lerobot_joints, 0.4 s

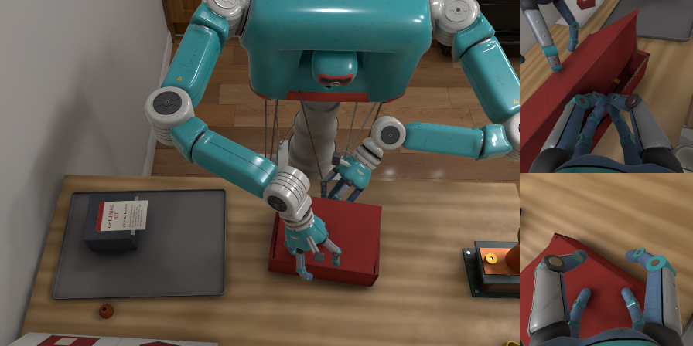R joints 85 36 -70 80 -96 65 -5, 577 -44 941, 27 34 -90, -33 -84 -42, 73, tips 0 -43 123, 43 0 123, 0 43 123, -44 0 123. L joints 70 40 -75 125 -150 59 -1, 431 -11 916, 53 -58 -62, -47 -81 35, 7, tips 0 10 123, 8 0 122, 0 -10 124, -10 0 123. Torso joints 403. Base. Camera 944 -151 1899, -51 -2 -86, -3 100 0
{"right_j1.pos": 84.7, "right_j2.pos": 36.2, "right_j3.pos": -70.5, "right_j4.pos": 80.3, "right_j5.pos": -95.7, "right_j6.pos": 64.9, "right_j7.pos": -5.4, "right_grip.pos": 58, "right_thumb_x.pos": 0.0, "right_thumb_y.pos": -43.3, "right_thumb_z.pos": 123.2, "right_index_x.pos": 43.3, "right_index_y.pos": 0.0, "right_index_z.pos": 123.1, "right_middle_x.pos": 0.0, "right_middle_y.pos": 43.3, "right_middle_z.pos": 123.5, "right_ring_x.pos": -43.9, "right_ring_y.pos": 0.0, "right_ring_z.pos": 122.6, "left_j1.pos": 69.8, "left_j2.pos": 40.5, "left_j3.pos": -74.5, "left_j4.pos": 125.1, "left_j5.pos": -150.0, "left_j6.pos": 59.5, "left_j7.pos": -0.5, "left_grip.pos": 6, "left_thumb_x.pos": 0.0, "left_thumb_y.pos": 10.1, "left_thumb_z.pos": 123.5, "left_index_x.pos": 8.3, "left_index_y.pos": 0.0, "left_index_z.pos": 122.2, "left_middle_x.pos": 0.0, "left_middle_y.pos": -10.3, "left_middle_z.pos": 123.5, "left_ring_x.pos": -9.6, "left_ring_y.pos": 0.0, "left_ring_z.pos": 123.1, "t1.pos": 403.5, "forward.pos": 0.0, "left.pos": 0.0, "turn_left.pos": 0.0}

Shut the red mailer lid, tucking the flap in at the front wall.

{"right_j1.pos": 85.6, "right_j2.pos": 35.4, "right_j3.pos": -73.3, "right_j4.pos": 82.4, "right_j5.pos": -99.8, "right_j6.pos": 66.2, "right_j7.pos": -1.6, "right_grip.pos": 58, "right_thumb_x.pos": 0.0, "right_thumb_y.pos": -43.0, "right_thumb_z.pos": 123.2, "right_index_x.pos": 43.2, "right_index_y.pos": 0.0, "right_index_z.pos": 123.0, "right_middle_x.pos": 0.0, "right_middle_y.pos": 43.3, "right_middle_z.pos": 123.5, "right_ring_x.pos": -52.2, "right_ring_y.pos": 0.0, "right_ring_z.pos": 123.8, "left_j1.pos": 70.8, "left_j2.pos": 40.9, "left_j3.pos": -74.5, "left_j4.pos": 127.3, "left_j5.pos": -147.7, "left_j6.pos": 61.4, "left_j7.pos": 1.2, "left_grip.pos": 5, "left_thumb_x.pos": 0.0, "left_thumb_y.pos": 9.9, "left_thumb_z.pos": 123.4, "left_index_x.pos": 17.3, "left_index_y.pos": 0.0, "left_index_z.pos": 126.3, "left_middle_x.pos": 0.0, "left_middle_y.pos": -9.9, "left_middle_z.pos": 123.4, "left_ring_x.pos": -10.2, "left_ring_y.pos": 0.0, "left_ring_z.pos": 123.3, "t1.pos": 402.9, "forward.pos": 0.2, "left.pos": 0.0, "turn_left.pos": 0.0}
